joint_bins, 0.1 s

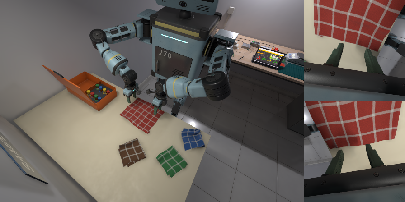R joints 93 36 -117 117 74 -67 -5, 328 -156 81, -3 -2 -100, 100 0 -3, 53. L joints 100 15 -125 118 -113 61 20, 316 57 88, 13 -1 -99, -99 0 -13, 51. Torso joints 518. Base. Camera 850 306 831, -58 -33 -74, -54 84 6

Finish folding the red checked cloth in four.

128 127 128 124 129 129 125 123 127 128 130 118 140 125 113 118 128 128 128 128
